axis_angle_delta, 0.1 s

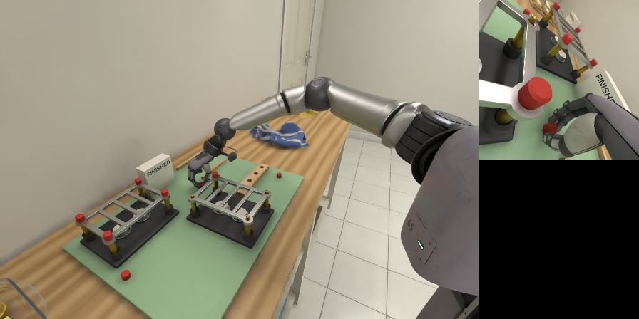R 620 -259 33, 0 -1 -100, 85 52 0, 12, tips 13 27 104, 20 52 105, 5 50 105, -8 34 50. Base. Camera 329 312 497, 22 -83 -51, -97 -25 -2

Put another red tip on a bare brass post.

position: -0.8 2.7 3.5; rotation: 0.12 0.11 0.99 0.5; gripper: 0.0; thumb: 0.1 0.7 -0.2; index: -0.1 -0.3 -0.1; middle: -0.1 -0.3 -0.1; ring: 0.0 0.0 -0.1
base: 0.0 0.0 0.0
